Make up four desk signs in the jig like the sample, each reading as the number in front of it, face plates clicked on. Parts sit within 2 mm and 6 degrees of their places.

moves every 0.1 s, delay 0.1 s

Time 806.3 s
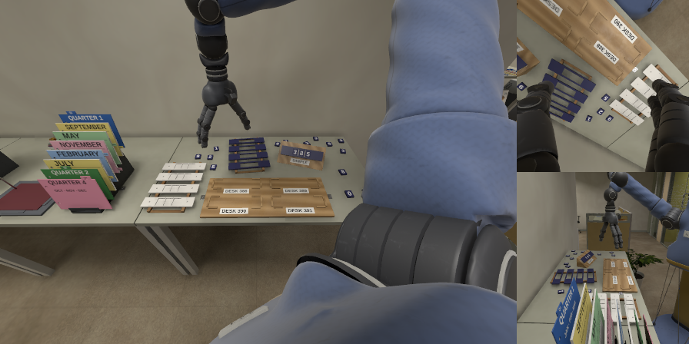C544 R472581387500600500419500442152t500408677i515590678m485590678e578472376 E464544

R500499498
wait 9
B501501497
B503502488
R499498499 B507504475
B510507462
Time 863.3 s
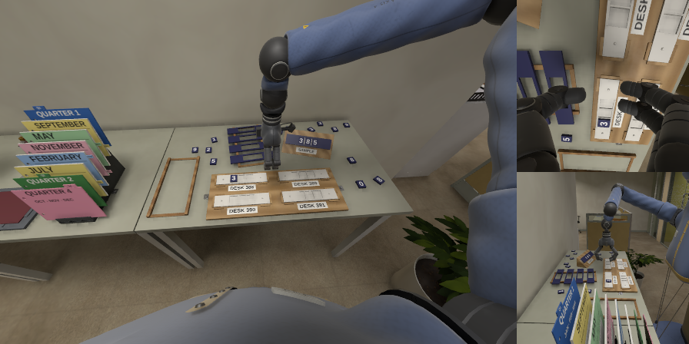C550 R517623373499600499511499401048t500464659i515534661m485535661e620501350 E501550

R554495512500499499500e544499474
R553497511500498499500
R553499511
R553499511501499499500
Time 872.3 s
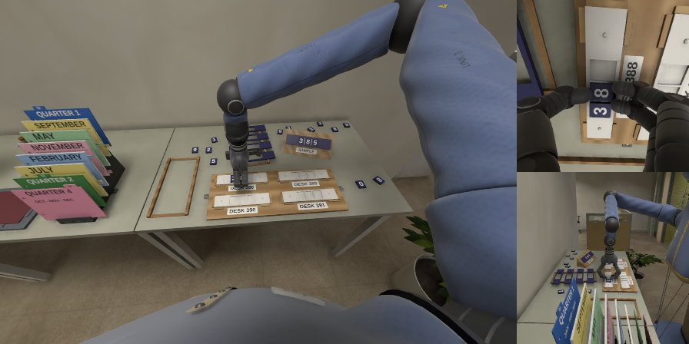C550 R484644364500600499507499400029t500472659i515523660m485523660e582515368 E501550

Rt500503499i500497499m500498500
R499498499t500500499i500499500m500499500
R499496499t500498500i500502500m500502500
R499495499t500497500i500503500m500503500
R501492499500499499500t500495500i500506500m500507500
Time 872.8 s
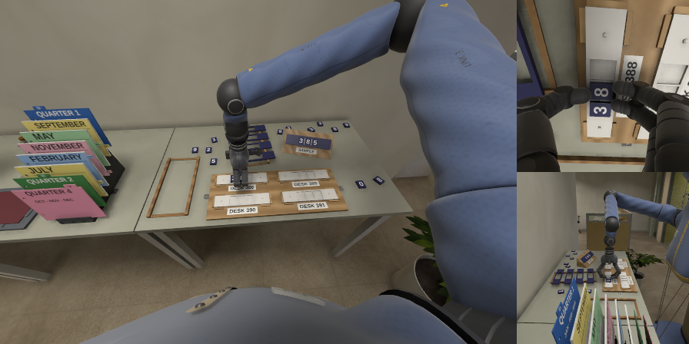C550 R483643364500600499507499400031t500470659i515524660m485524660e583514367 E501550

R505488499500498499500t500493500i500510500m500510500
R517486499500497500500t500495500e519490493
R531487499501496500500t500498500e534488489
R546489500500495500500e547491485
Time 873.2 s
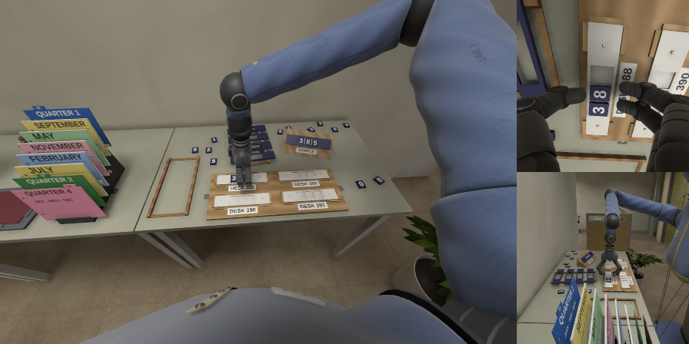C550 R491639364500600500511500401047t500464659i515533660m485534660e590510365 E501550

R553491499500495500500e553494482
R557492500500495500500e557495479
R556494499500495499500e555498478
R556495499500495499500e554499475
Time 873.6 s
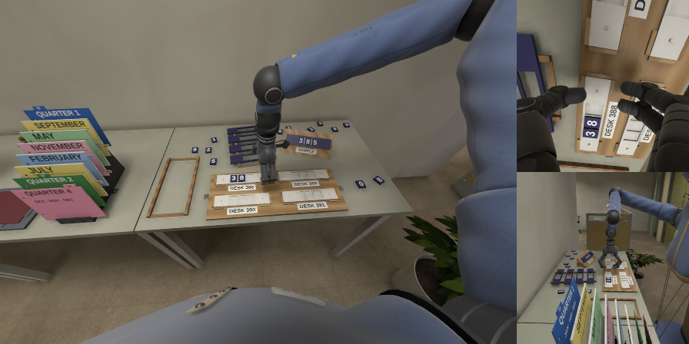C550 R513636364499600500519500402047t500464659i515534660m485534660e612507356 E501550

R557496499500495499500e555500472
R557496499500495499500e555500469
R558497499500495499500e553503467
R557498499500495499500e552504465
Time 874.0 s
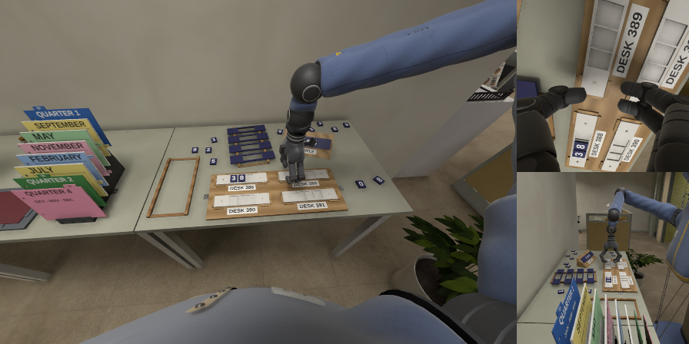C550 R538635364499600500526500403047t500464659i515534660m485534660e635507343 E501550

R557499499500495499500e549506464
R557499499500495499500e547508462
R557499499500495499500e545509460
R557500499500495499500e544511458
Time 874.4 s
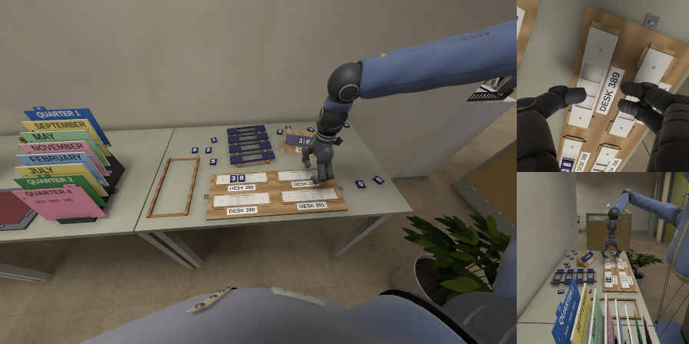C550 R559635364499600500532500405047t500464659i515534660m485534660e651509331 E501550

R557501499500495499500e540512458
R556501500500495499500e538514458
R556502499500496499500e535514458
R557502499500495499500e533516457
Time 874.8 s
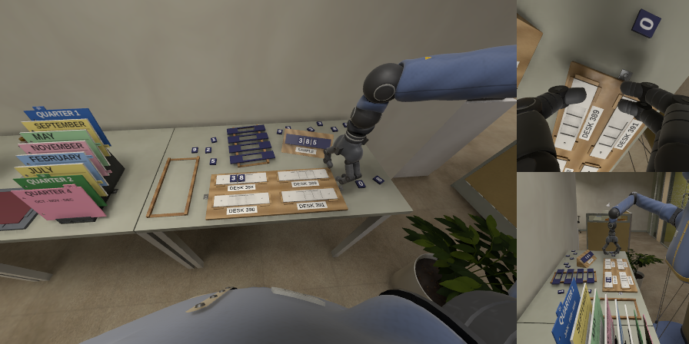C550 R586636364499600499540500408047t500464659i515534660m485534660e672515309 E501550

R557504499501495499500e529517458
R558505499501495498500e527519459
R556506499500495498500e523518463
R553507499500495499500e519516465
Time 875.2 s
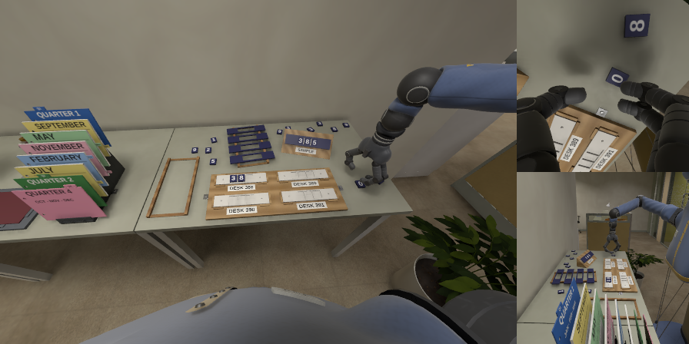C550 R610639364500600499547500412047t500464659i515534660m485534660e683522292 E501550

R550509500500496499500
R541509500501496499500
R532509499500497499500
R521507499500498499500
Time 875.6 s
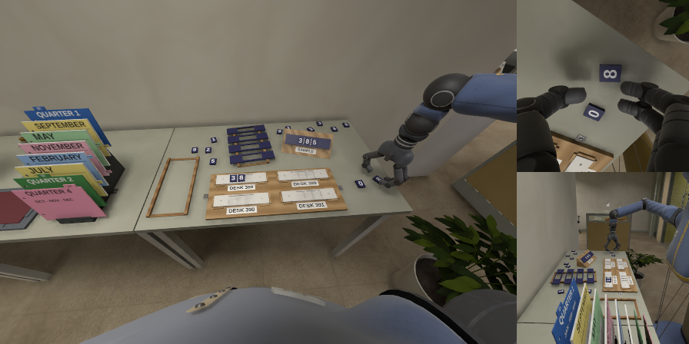C550 R628643364499600499552500415047t500464659i515534660m485534660e688528280 E501550

R513505500
R505502500
R501499499501500499500
R499498499
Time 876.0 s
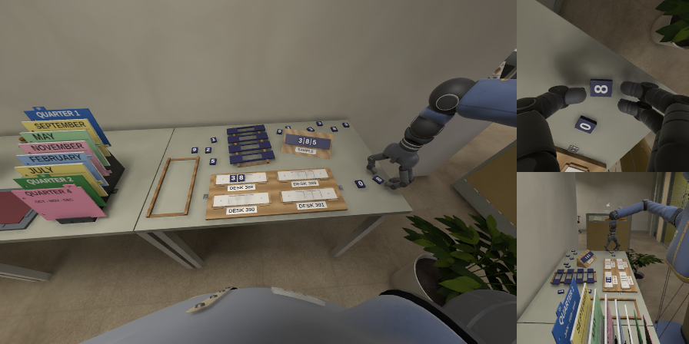C550 R632645364500600499553500415047t500464659i515534660m485534660e689530278 E501550

hold
hold
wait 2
R498498499
hold
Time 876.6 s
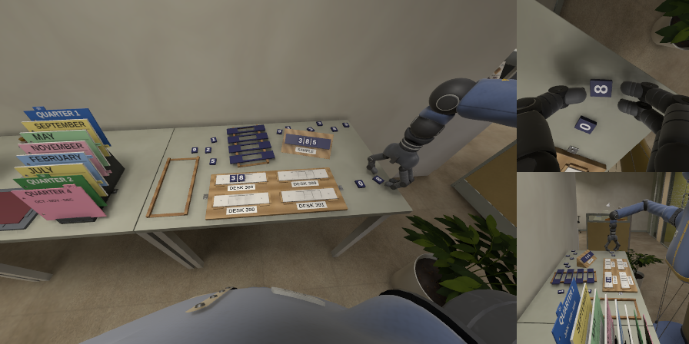C550 R632645364500600500553500415047t500464659i515534660m485534660e689530278 E501550

hold
hold
R500505500500499500500t500504500i500495500m500496500
R500511500
R499509500500499500500i500495500m500495500
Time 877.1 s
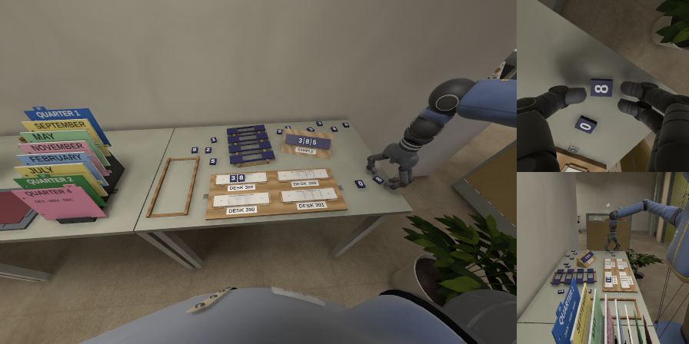C550 R632646364500600500553500415043t500466659i515532660m485532660e689530279 E501550

Rt500506500i500495500m500495500
R499498500i500495500m500495500
Ri500495500m500495500
Rt500503500i500495500m500495500
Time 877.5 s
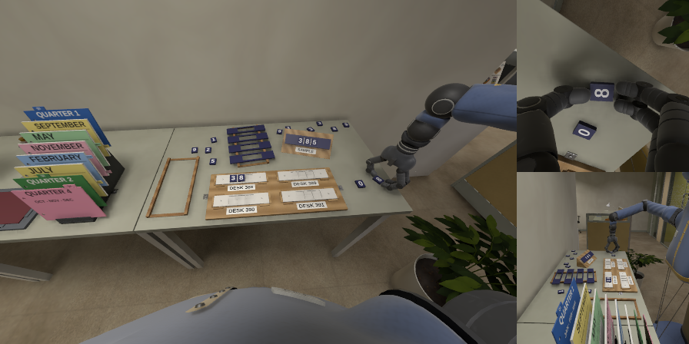C550 R631648364500600499554500416032t500472659i515527660m485527660e689531279 E501550

Ri500495500m500495500
Rt500499499i500499500m500499500
R499498499t500501498i500498499m500499499
R498494499500501499500t500504497i500497498m500498498
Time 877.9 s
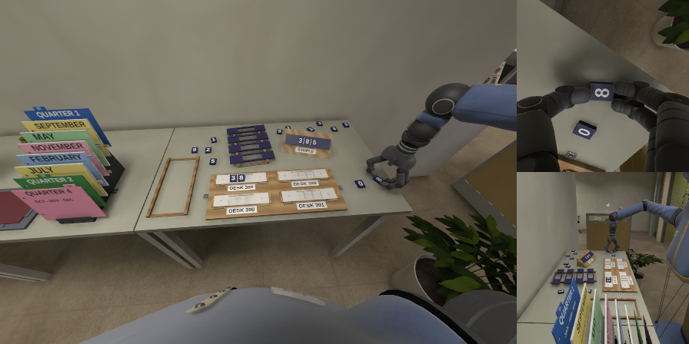C550 R632648364500600500554500416029t500472659i515523661m485524661e689531279 E501550

R495488499500502499500t500503499i500499499e499494501
R484483499500503500500t500505499i500496499m500496499e497490505
R472480499500504500500t500505498
R459481500500505500500i500495498m500495498
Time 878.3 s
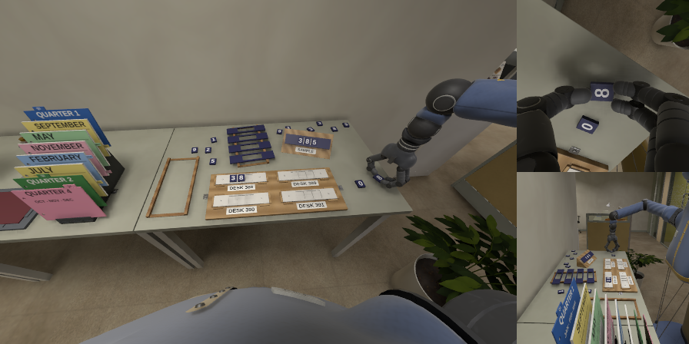C550 R627643364500600500551500414029t500472659i515524660m485524660e688527282 E501550

R451483500499505500500t500506497
R446486499499505500500e482483534
R444488499500505501500e479481534
R443490499500505501500
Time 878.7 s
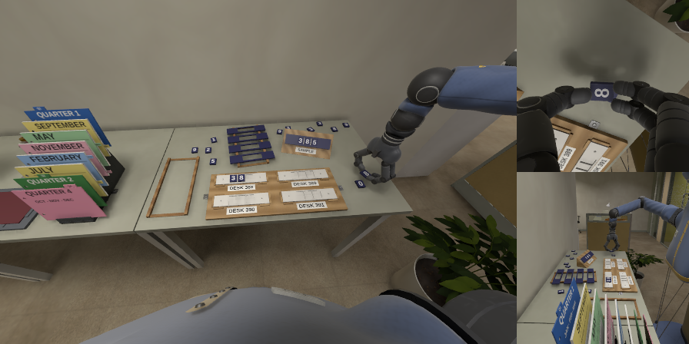C550 R611638364501600499545499411029t500472659i515523660m485524660e682522292 E501550

R444491499500505501500
R444492500500505501500e474488537
R443494499500505501500e470487539
R443494500500505501500e467488539
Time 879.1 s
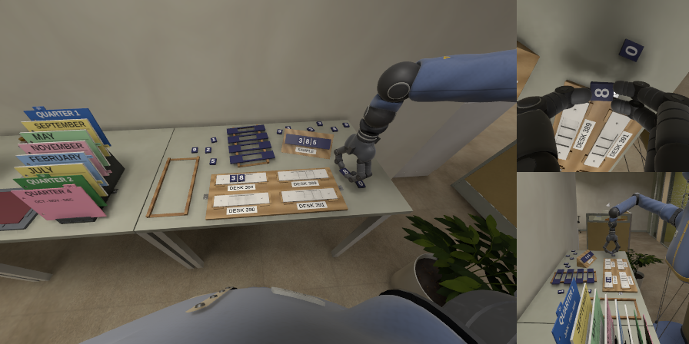C550 R585634364501600500538499407029t500472659i515523660m485524660e668512313 E501550

R443496499499505501500e466491539
R443496499500505501500e464493538
R443497499500505501500e462494537
R443498499500505501500e460496536
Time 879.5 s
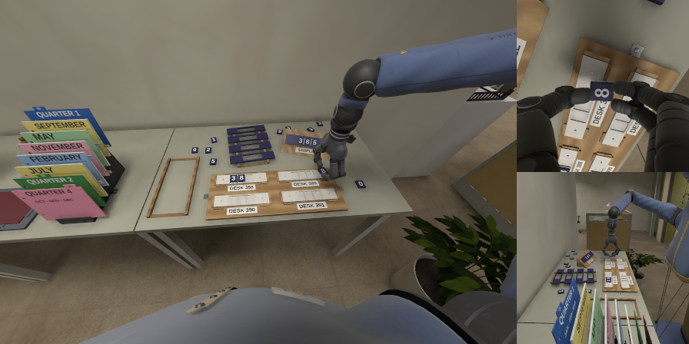C550 R561633364501600500531499405029t500472659i515523660m485524660e651508330 E501550

R444499500500505501500e458499535
R444499500500505501500e458499533
R444501499500505501500e455501532
R443501499500505501500e454500530
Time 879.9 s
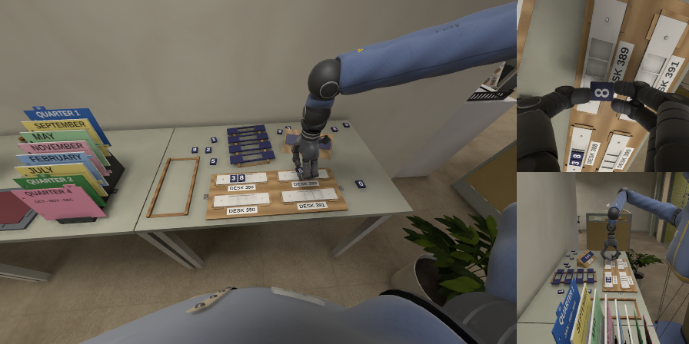C550 R541633364501600499524499403029t500472659i515523660m485524660e637506342 E501550

R443502499500505501500
R444503500500505501500
R445505499500505500500
R447506499500505500500e452507523
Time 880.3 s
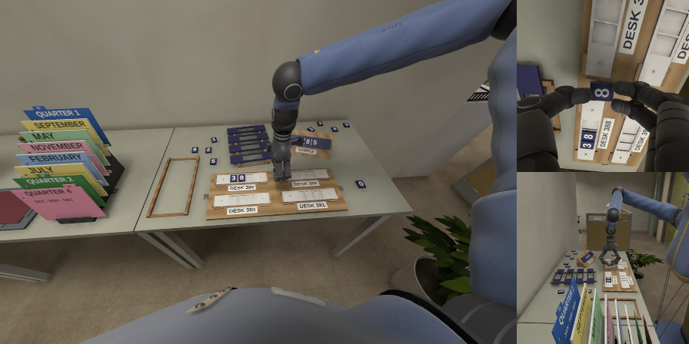C550 R515635365500600499516499401029t500472659i515523660m485524660e610507357 E501550

R452508499500505501500e457507518
R460508499501505501500
R469508499501504501500
R478506499
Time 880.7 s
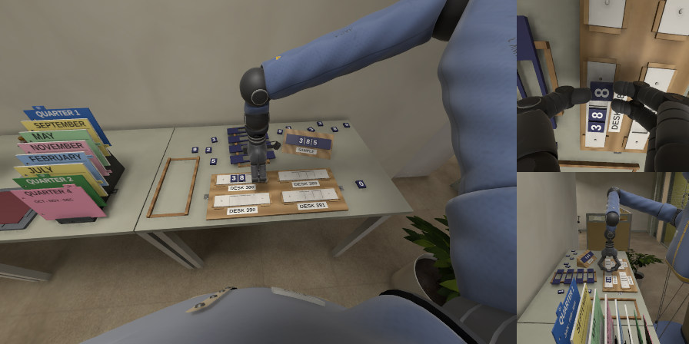C550 R497638364501600499509499400029t500472659i515523660m485524660e594509364 E501550

R486504500500501500500
R494502500
hold
hold
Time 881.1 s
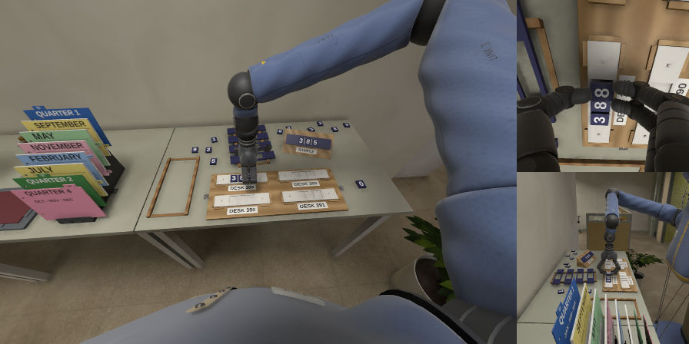C550 R492640365501600499507499400029t500472659i515523660m485524660e590511365 E501550

hold
hold
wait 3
R499504499
R499508500
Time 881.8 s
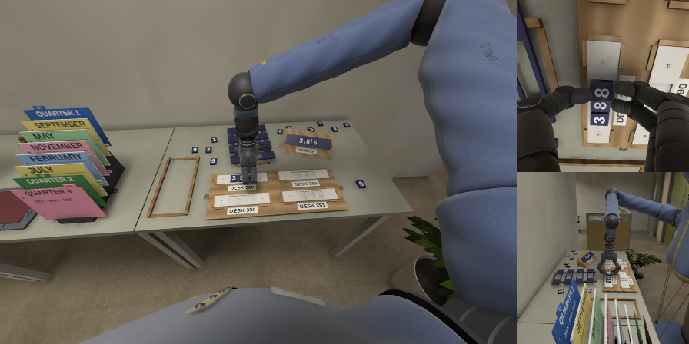C550 R492640365500600499507499400029t500472659i515523660m485524660e590511365 E501550

R499508500
R499504499
R499502499
R499501499
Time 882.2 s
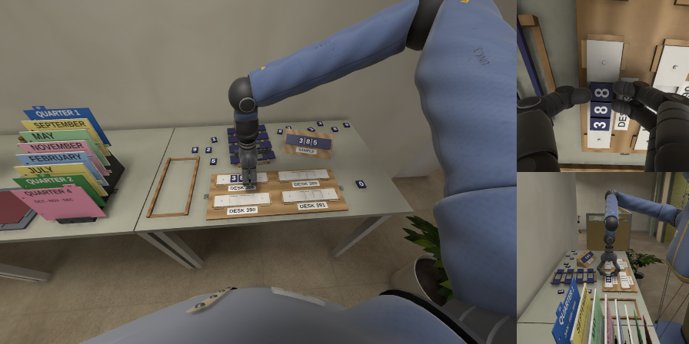C550 R492644365500600499507499400029t500472659i515523660m485524660e590513366 E501550

hold
hold
hold
Rt500503499i500497499m500498500
R499498499t500501500i500499500m500499500
